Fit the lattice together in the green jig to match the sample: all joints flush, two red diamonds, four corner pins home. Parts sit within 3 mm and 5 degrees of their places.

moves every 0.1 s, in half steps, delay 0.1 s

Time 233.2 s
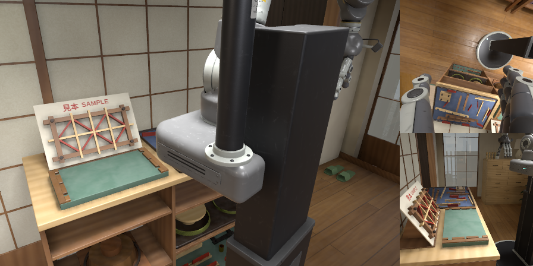C524 R619558488500600500432500427152t500408676i530590678m500590678r470590678e544444442

hold
R500504500
R500514500e500516500
R500530500e500532498
R500542500e500542500
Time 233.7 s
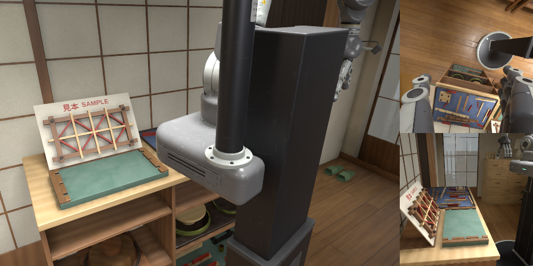C524 R619561488500600500432500427152t500408676i530590678m500590678r470590678e544445442

R500550500e501542504
R500550500e501542504
R500546500e500542502
R500540500e500540498
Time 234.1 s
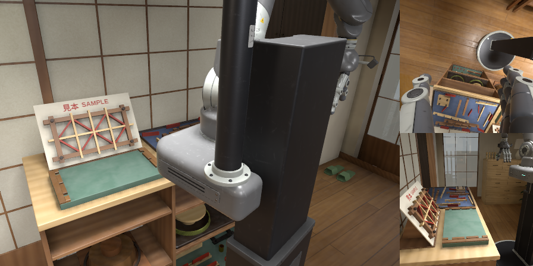C524 R619572488500600500432500427152t500408676i530590678m500590678r470590678e544454442

R500538498e500540498
R500538500e500540498
R498538500e500540498
R500540500e500540500
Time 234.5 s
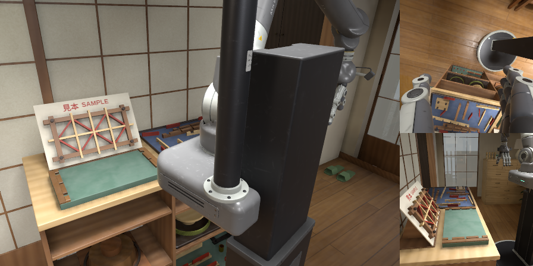C524 R619579488500600500432500427152t500408676i530590678m500590678r470590678e544463442

R500540500e500540500
R500532500e497540497
R500516500e495528495
hold
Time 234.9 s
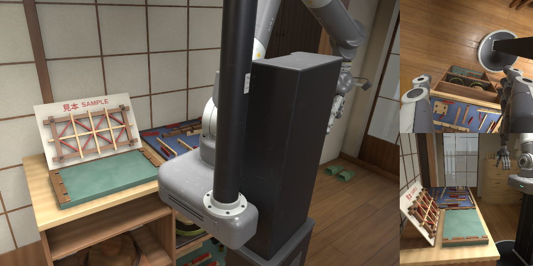C524 R619588488500600500432500427152t500408676i530590678m500590678r470590678e544472442

hold
hold
hold
hold
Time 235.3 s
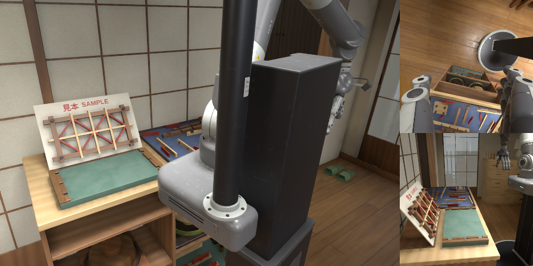C524 R619588488500600500432500427152t500408676i530590678m500590678r470590678e544474442

Ri500502499r500502499
Ri500511495r500511495
Ri500517491r500517491
Ri500523487r500523487
Ri500521487r500521487
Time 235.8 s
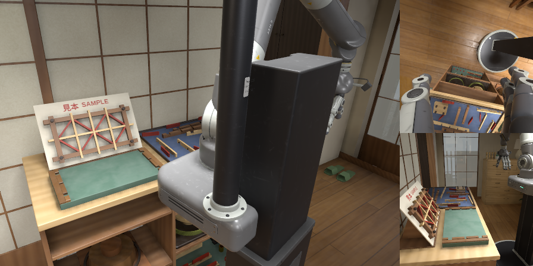C524 R619588488500600500432500427152t500408676i530603672m500590678r470603672e544474442

Ri500518487r500518487
hold
hold
hold
